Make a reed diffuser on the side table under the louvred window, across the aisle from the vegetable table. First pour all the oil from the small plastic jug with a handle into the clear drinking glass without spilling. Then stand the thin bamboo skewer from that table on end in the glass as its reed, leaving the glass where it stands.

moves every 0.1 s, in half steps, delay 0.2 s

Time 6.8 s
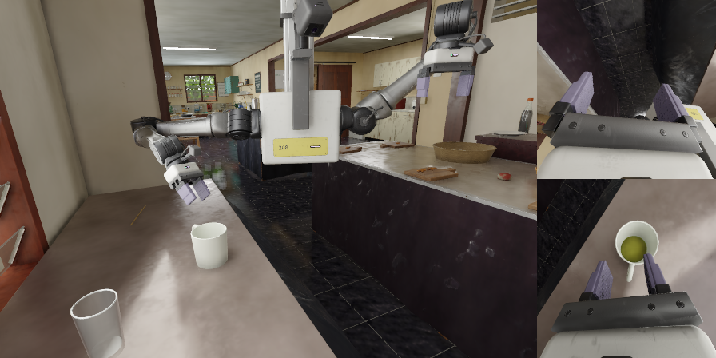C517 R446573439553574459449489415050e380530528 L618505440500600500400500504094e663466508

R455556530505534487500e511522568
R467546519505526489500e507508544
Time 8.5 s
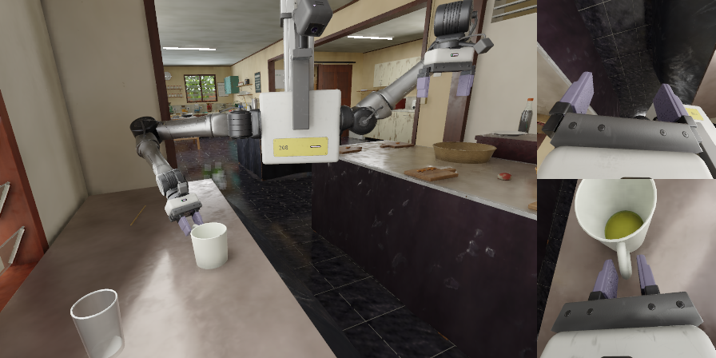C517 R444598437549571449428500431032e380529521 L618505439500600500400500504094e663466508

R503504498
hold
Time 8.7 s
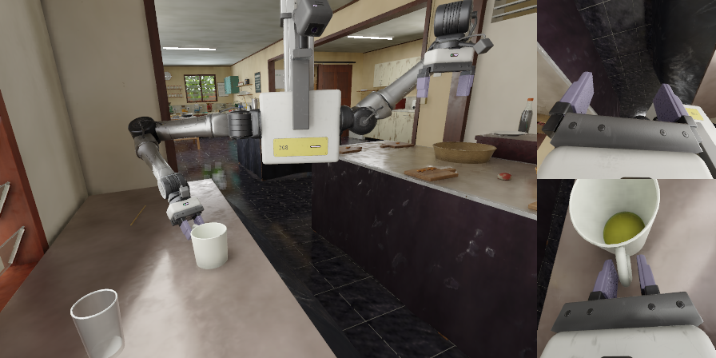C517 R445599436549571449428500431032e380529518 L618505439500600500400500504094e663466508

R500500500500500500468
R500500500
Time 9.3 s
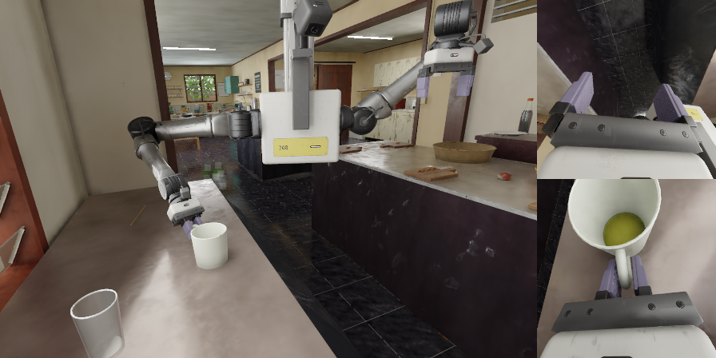C517 R445600436549571449427500431012e380529518 L618505439500600500400500504094e663466508

hold
hold
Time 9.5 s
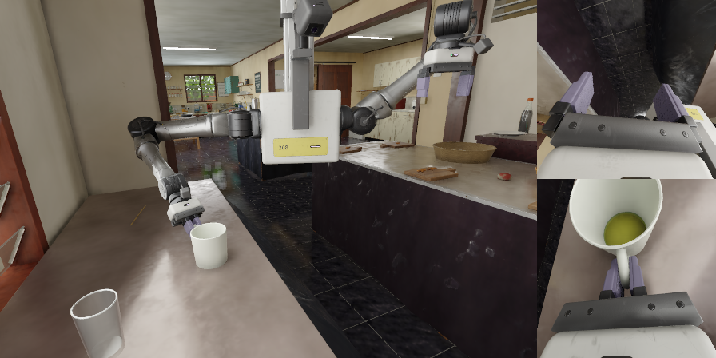C517 R445600436549571449427500431012e380529518 L618505439500600500400500504094e663466508

R500492500
R499484498
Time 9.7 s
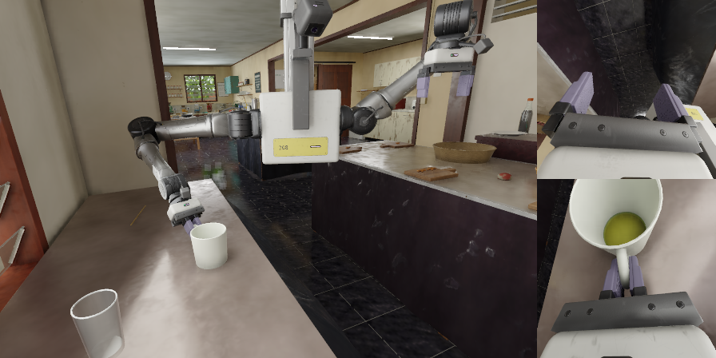C517 R445600436549571449428500431012e380529518 L618505439500600500400500504094e663466508

R499466496500502500500
R502454489499504498500
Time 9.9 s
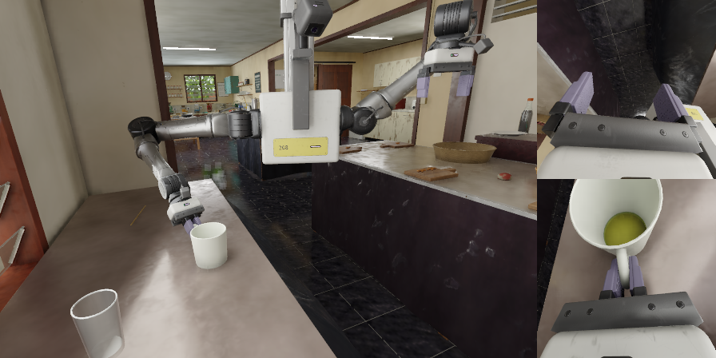C517 R445598436548571449427500431012e380529519 L618505440500600500400500504094e663466508

R506440471499514498500
R511438450500524497500
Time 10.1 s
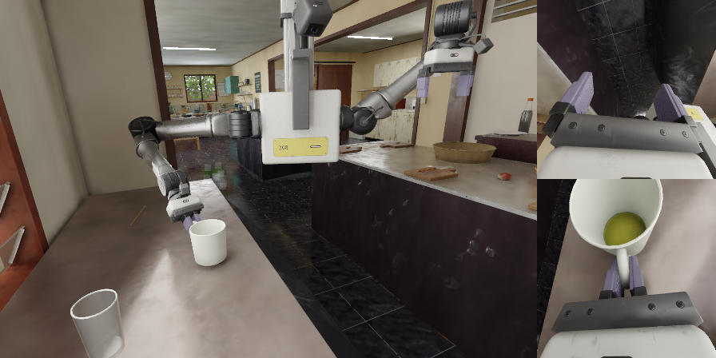C517 R445594435548571448426500432012e380529520 L618505440500600500400500504094e663466508

R512446428500532493500
R512460413501534487500
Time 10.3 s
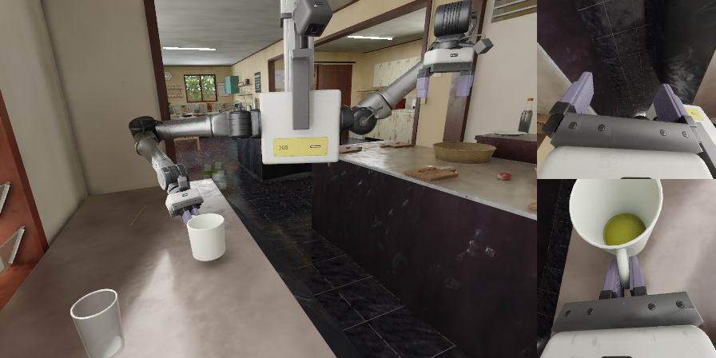C517 R446586429543571444420501441012e380528518 L618505440500600500400500504094e663466508

R510472407503532483500
R509478408505532479500
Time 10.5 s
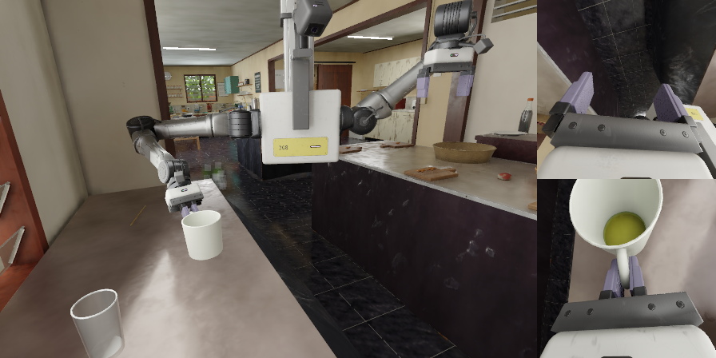C517 R447583422540570440414504448012e381527511 L618505439500600500400500504094e663466508

R507482409507532478500
R506482412508530477500
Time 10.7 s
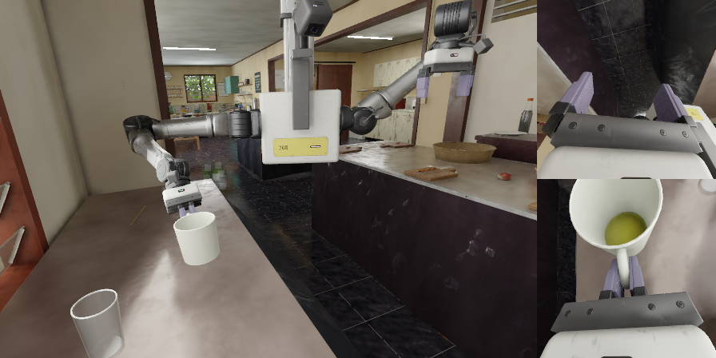C517 R448581412537568437410511458012e382526502 L618505439500600500400500504094e663466508

R505482413508528477500
R504482416510528476500
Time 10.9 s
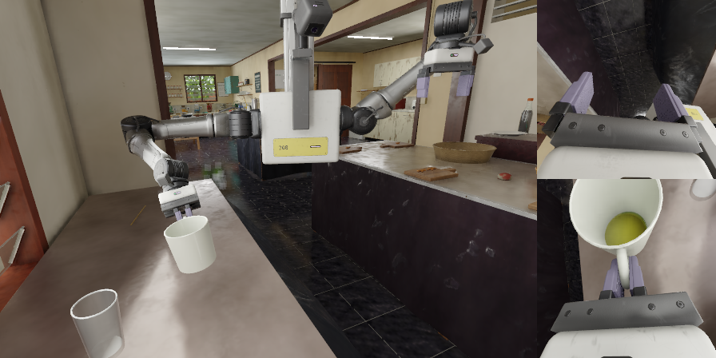C517 R449579403536568436407520469012e384526495 L618505440500600500400500504094e663466508

R504482416510526476500e524494437
R504482419511524475500e528492439
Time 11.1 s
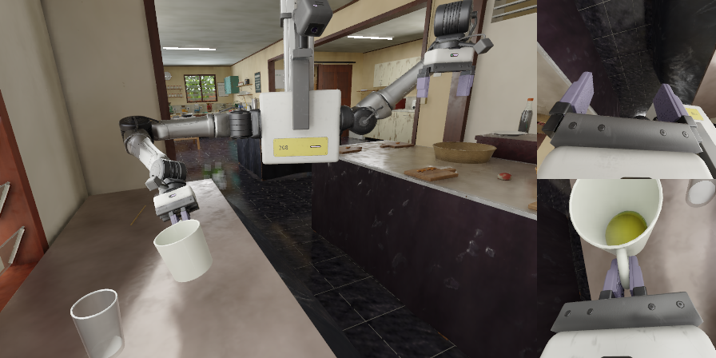C517 R449578394535567435407529479012e386525488 L618505439500600500400500504094e663466508

R501482426510522476500e529492448
R501482433509520479500e526490454
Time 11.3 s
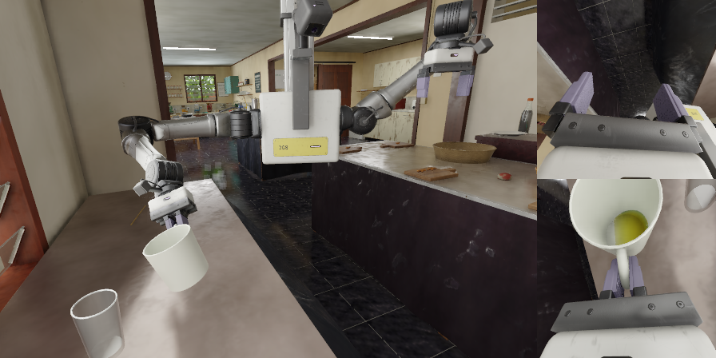C517 R450576386535567435408538489012e389524482 L618505440500600500400500504094e663465508

R501486446509516481500e522492462
R499488457508512487500e518498470
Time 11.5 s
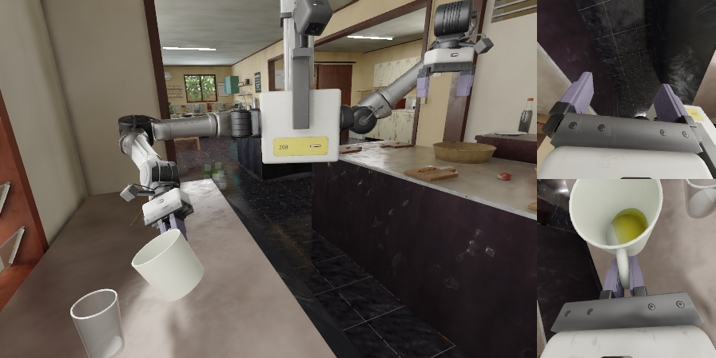C517 R450574379536566435411545497012e392523477 L618505439500600500400500504094e663465508

R498492472506508491500
R500494483503506493500
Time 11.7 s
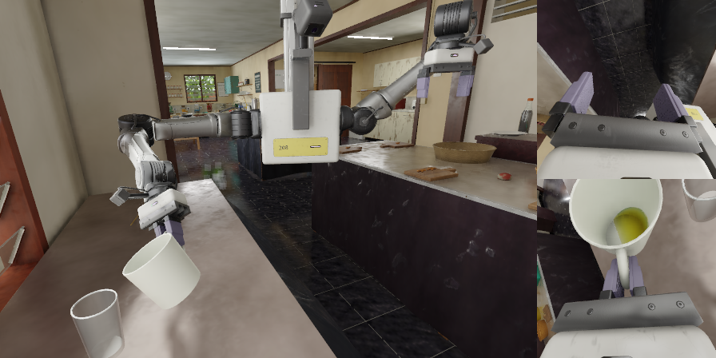C517 R450573374537567435413550503012e394523473 L618505439500600500400500504094e663466508

R500498493
hold
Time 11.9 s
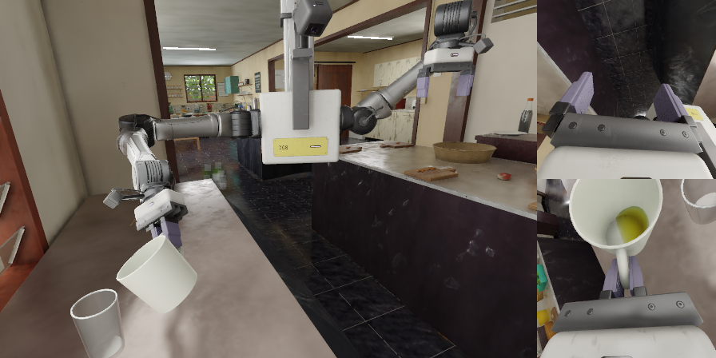C517 R450573372537567435415552506012e395523472 L618505439500600500400500504094e663466508

hold
R494500499499500498500
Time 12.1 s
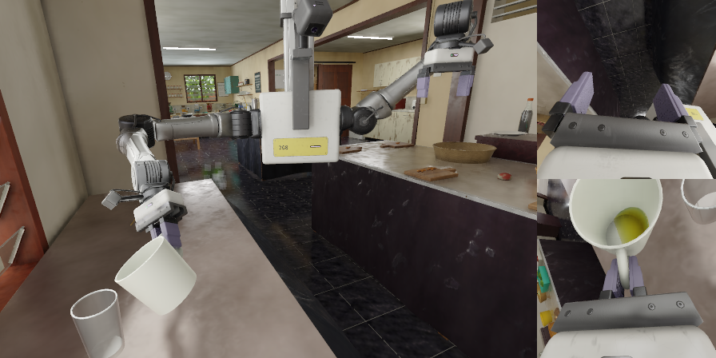C517 R450573372537567435415553506012e395523472 L618505440500600500400500504094e663466508

R492498499500500493500
R483498497501500484500
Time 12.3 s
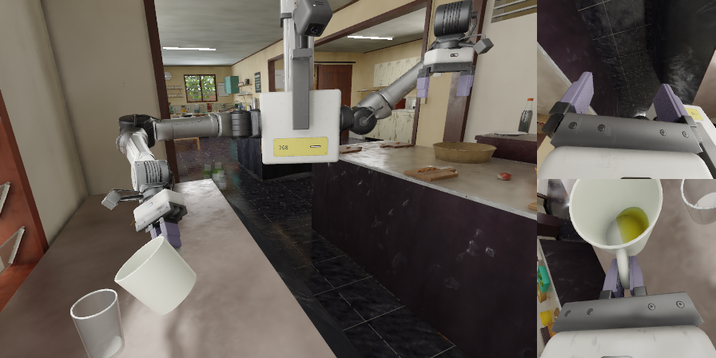C517 R449573372537566435416553506012e395523472 L618505439500600500400500504094e663466508

R478494496502500479500
R469494495504500470500
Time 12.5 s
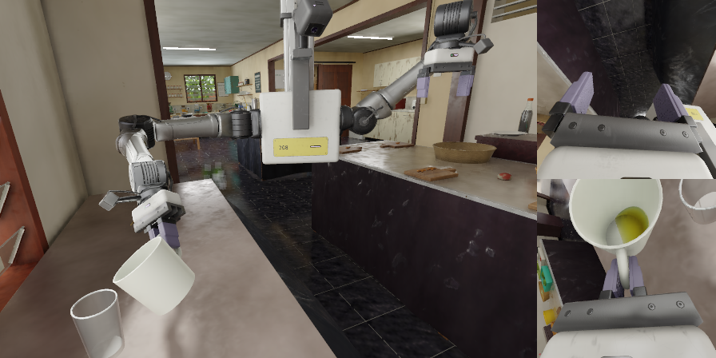C517 R448572371542564436419558506012e394524473 L618505440500600500400500504094e663466508

R465492495503500466500
R468492496503500463500
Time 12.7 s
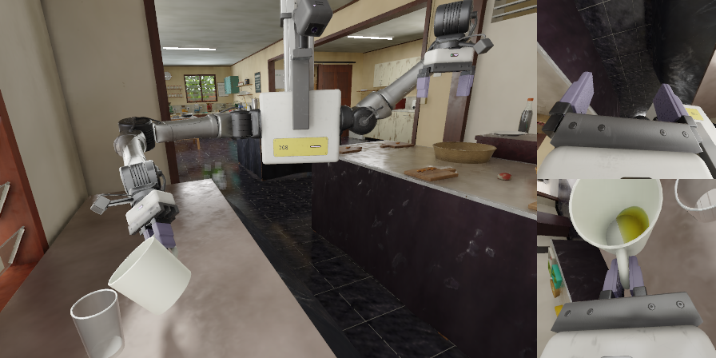C517 R446572371547562437424564507012e393527474 L618505440500600500400500504094e663466508

R473490497503500463500
R479492495503500466500
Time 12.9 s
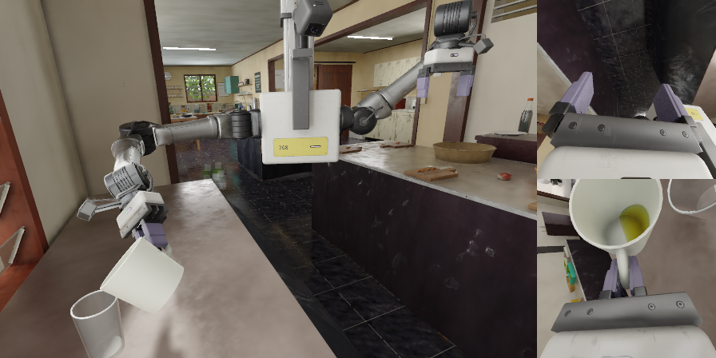C517 R442571371554556438433574508012e393531476 L618505440500600500400500504094e663466508

R483494497502502472500
R489494498503502476500
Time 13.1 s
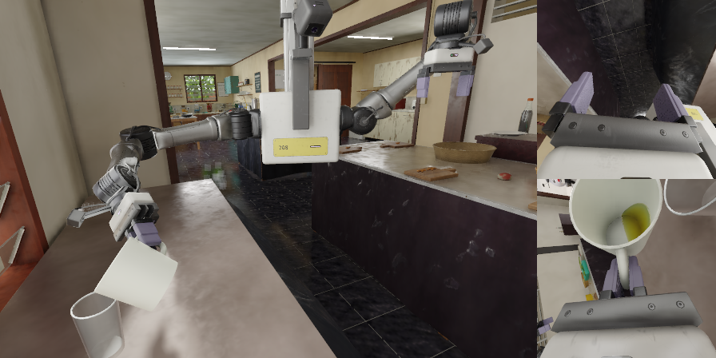C517 R440570370561550439442581509012e392535477 L618505440500600500400500504094e663466508

R492494499502500479500
R494494499503500480500
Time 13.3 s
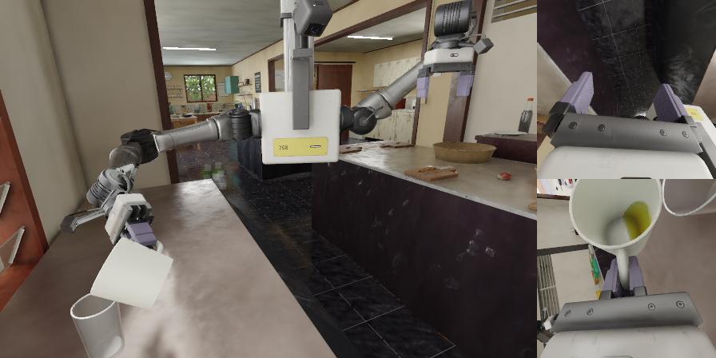C517 R438570370565545439450586510012e392537478 L618505440500600500400500504094e663466508

R494494499502500482500
R492494499502500482500
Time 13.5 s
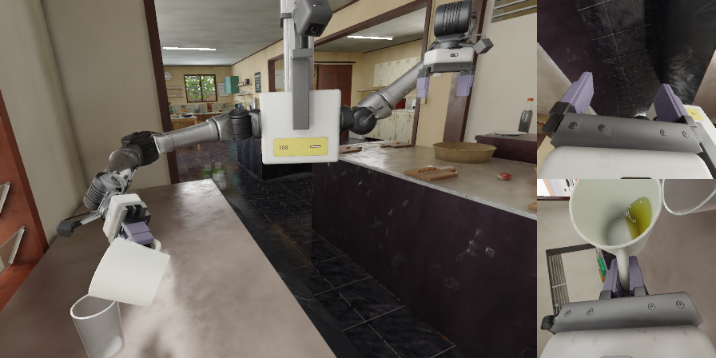C517 R438569370568541439456589511012e393539478 L618505440500600500400500504094e663466508

R492496499502500482500
R493494497502500482500
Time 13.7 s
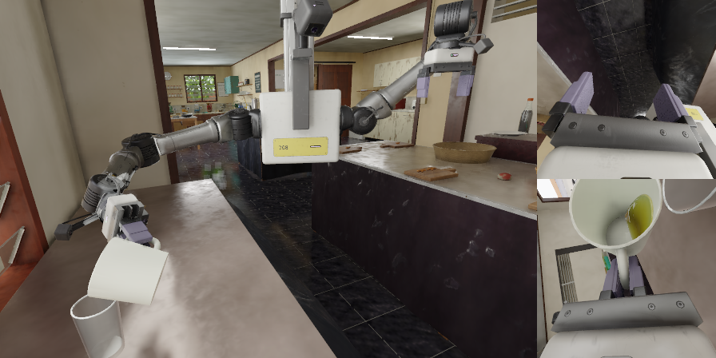C517 R437569370571536440463592512012e393540478 L618505440500600500400500504094e663466508

R493494497502500482500
R492496499502500482500
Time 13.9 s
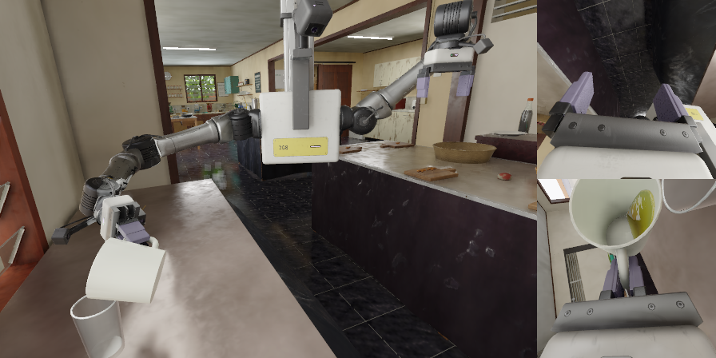C517 R436568370573532440469594513012e393542478 L618505440500600500400500504094e663466508

R492494499502500482500
R492494499502500482500
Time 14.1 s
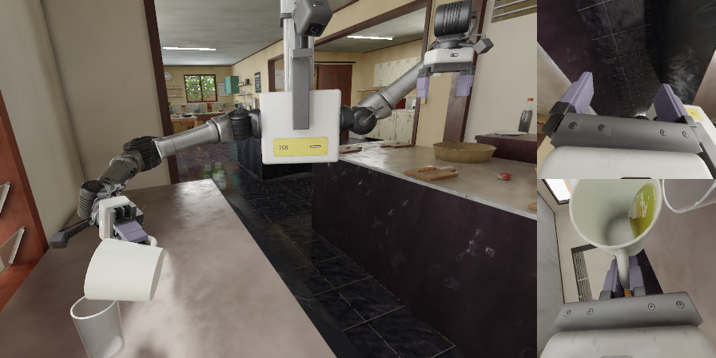C517 R435568370575529440474596514012e393543478 L618505439500600500400500504094e663466508

R490492497502500482500
R489494498502500482500
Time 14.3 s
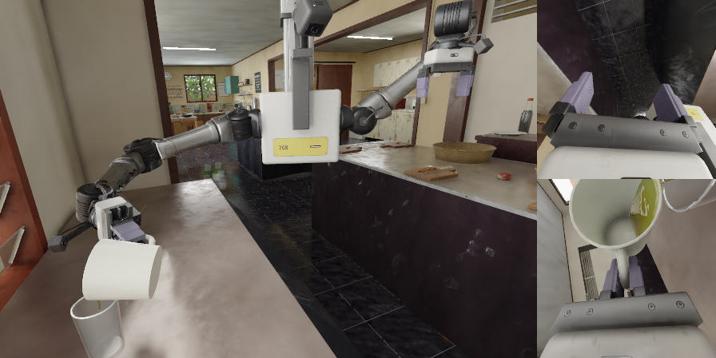C517 R435567370577524440480597514012e394545478 L618505440500600500400500504094e663466508

R487496499502500482500
R487496499502500482500
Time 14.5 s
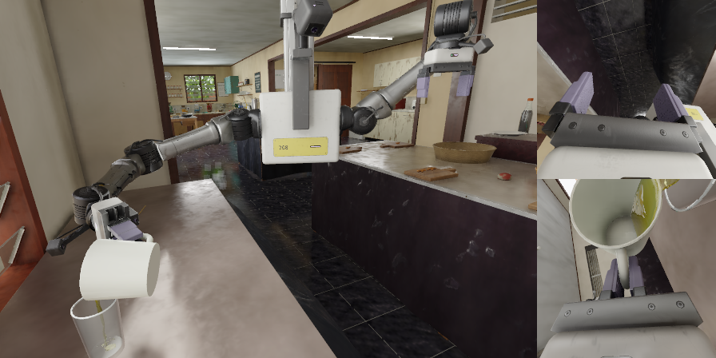C517 R433567369578520441487598515012e394546478 L618505439500600500400500504094e663466508

R489496498502500482500
R490492497503500480500
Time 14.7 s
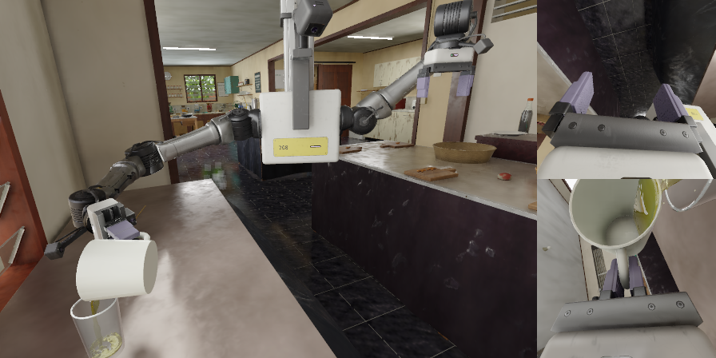C517 R432566369580514441495599516012e395548478 L618505440500600500400500504094e663466508

R489494498502500479500
R486492498502500479500
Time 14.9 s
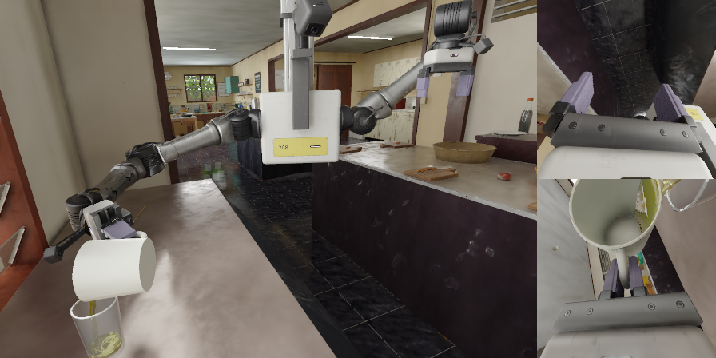C517 R431566369580511441500598517012e395549477 L618505440500600500400500504094e663466508

R483494497503500476500
R483494497503500476500
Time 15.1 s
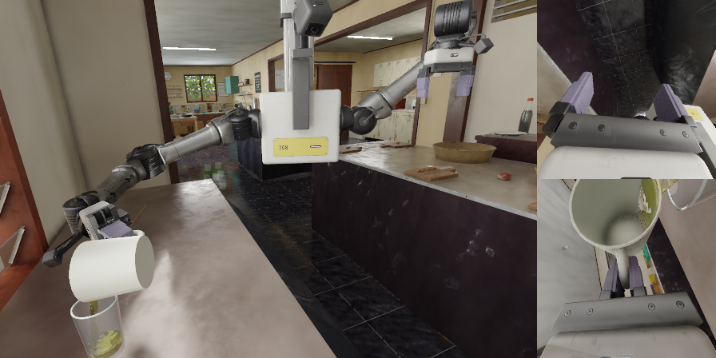C517 R430565369581505441507598518012e396550477 L618505440500600500400500504094e663466508

R486494498503500476500
R489494498502500479500
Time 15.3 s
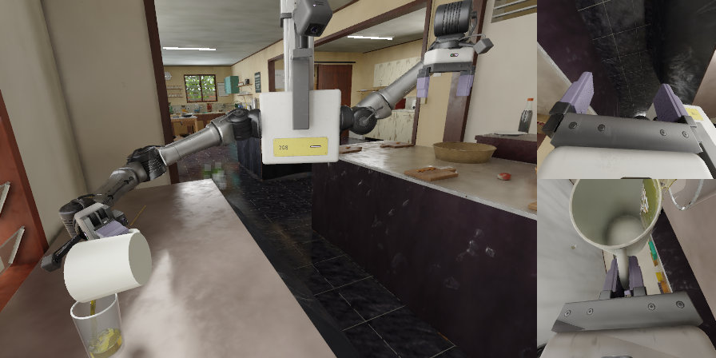C517 R428565369581498441516597519012e397552476 L618505439500600500400500504094e663466508

R489496498503500483500
R492496499502500486500
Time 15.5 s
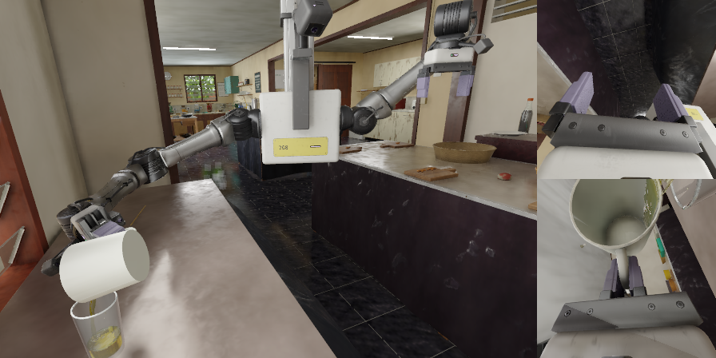C517 R426564369580492441525595521012e398553476 L618505440500600500400500504094e663466508

R493498497502500489500
R496498498501500492500
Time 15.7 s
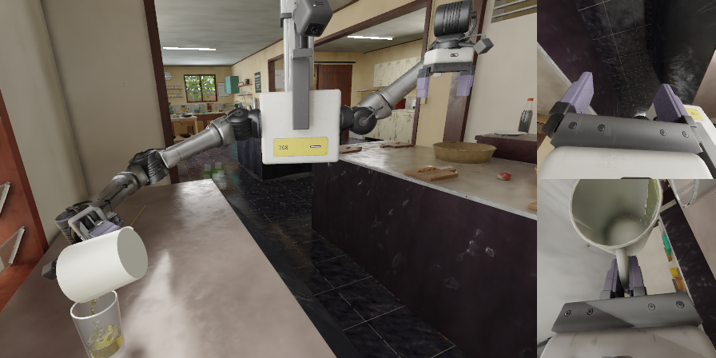C517 R426564368580489441528594522012e398554475 L618505440500600500400500504094e663466508

R497498500500500493500
R494498499
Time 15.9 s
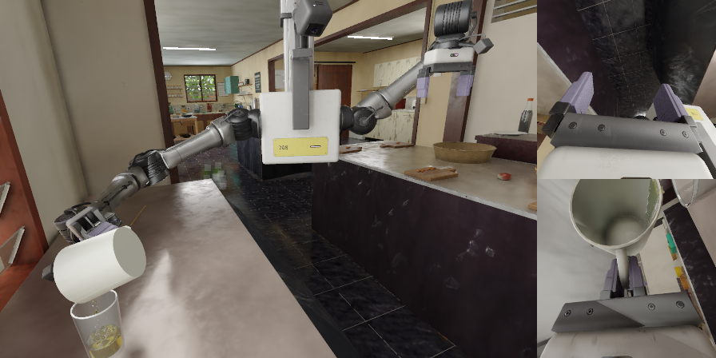C517 R425563368580487441532592522012e399555475 L618505439500600500400500504094e663466508

R494500499501500494500
R496498498501500494500
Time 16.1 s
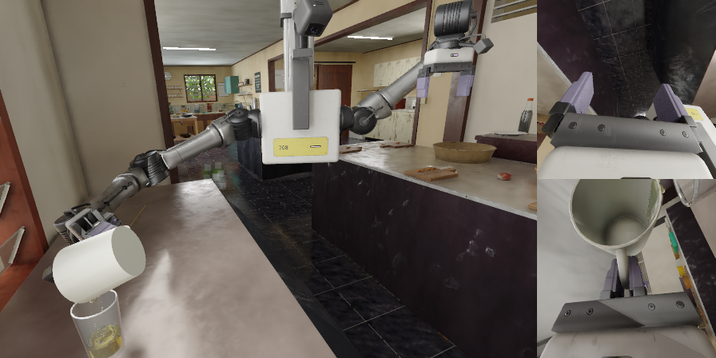C517 R425564368580486441533592522012e399555475 L618505440500600500400500504094e663466508

R499500498501500494500
R498498501499500496500
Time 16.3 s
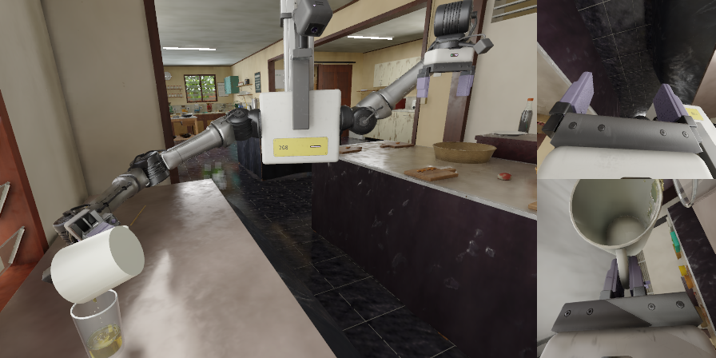C517 R424563368579485441535591523012e399555475 L618505439500600500400500504094e663466508

R498498501
R498498501499500498500
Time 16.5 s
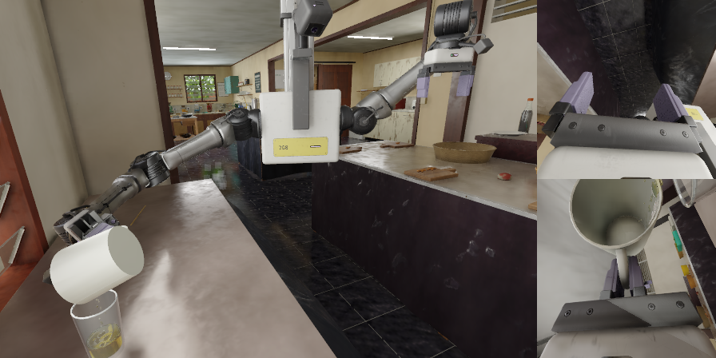C517 R424563368579483441536590523012e399556475 L618505439500600500400500504094e663466508

hold
hold
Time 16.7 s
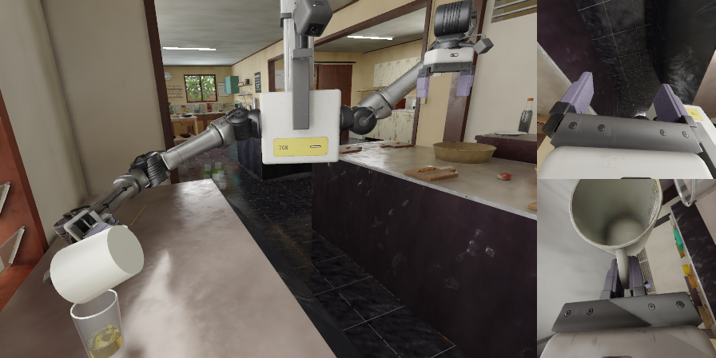C517 R424563368579483441537590523012e399556475 L618505440500600500400500504094e663466508

hold
hold
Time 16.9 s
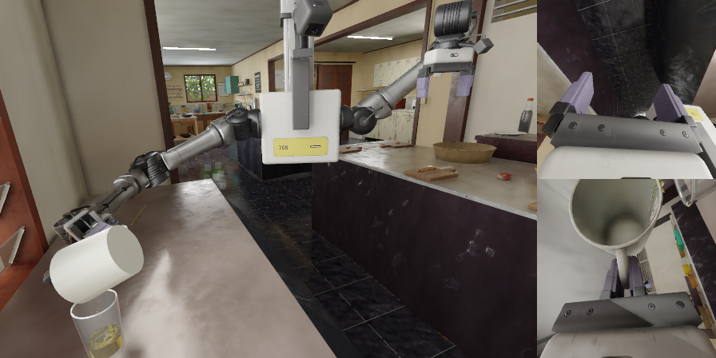C517 R424563368579483441537590523012e399556475 L618505439500600500400500504094e663466508

hold
hold
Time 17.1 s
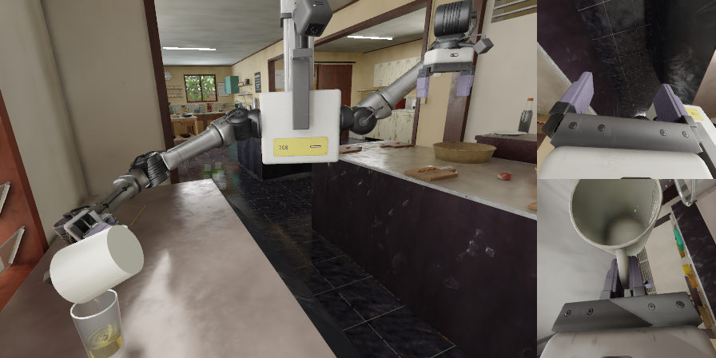C517 R424563368579483441537590523012e399556475 L618505440500600500400500504094e663466508

hold
hold
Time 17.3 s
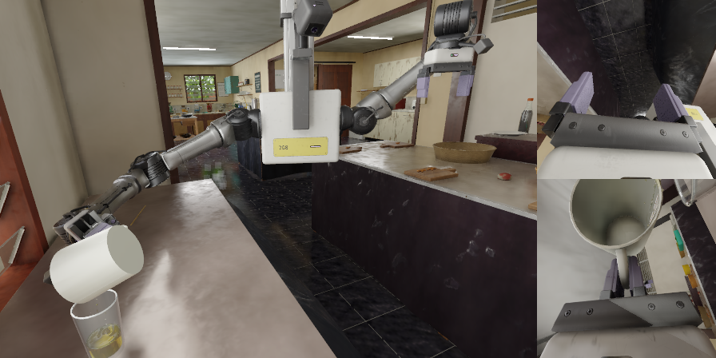C517 R424563368579483441537590523012e399556475 L618505439500600500400500504094e663466508

hold
hold
